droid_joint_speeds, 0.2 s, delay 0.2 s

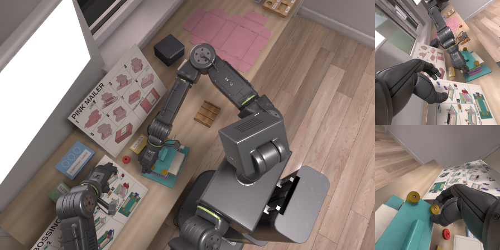R joints 100 21 -114 116 84 -27 7, 365 83 113, 0 6 -100, -1 100 6, 21, tips 10 22 104, 18 57 105, 5 55 104, -9 36 47, -18 35 43. L joints 135 74 -112 120 125 -68 -23, 401 222 323, 0 0 -100, -38 92 0, 40, tips 12 -13 104, 20 -66 105, 6 -66 105, -8 -34 55, -18 -33 50. Torso joints 681. Base. Camera 123 236 1178, 19 -34 -92, -85 -53 2

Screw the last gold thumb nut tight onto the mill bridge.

[0.00, 0.00, 0.00, 0.00, 0.00, 0.00, 0.00, 0.55, 0.002, 0.006, 0.005, 0.003, -0.005, 0.000, 0.000, -0.006, 0.005, 0.000, -0.006, 0.014, -0.005, 0.000, 0.010, 0.00, 0.00, 0.00, 0.00, 0.00, 0.00, 0.00, 0.51, 0.000, 0.000, 0.000, 0.000, 0.000, 0.000, 0.000, 0.000, 0.000, 0.000, 0.000, 0.000, 0.000, 0.000, 0.000, 0.000, 0.000, 0.000, 0.00]
